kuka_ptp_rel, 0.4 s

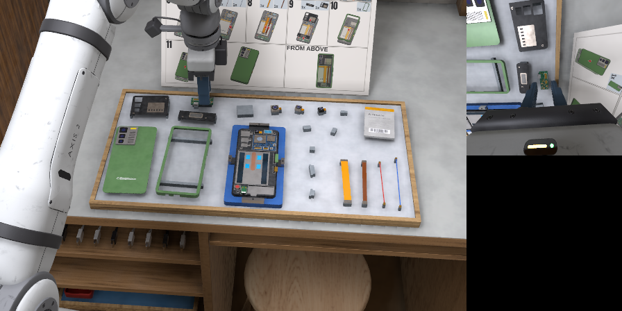R joints 8 49 81 0 51 73, 688 -87 47, -1 0 -100, 99 17 -1, 28. Torso joints 535. Base. Camera -281 -346 912, 68 14 -72, 19 -98 -1

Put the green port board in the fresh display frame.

PTP_REL {A1 -0.01, A2 0.79, A3 0.00, A4 -0.01, A5 -0.79, A6 0.02}
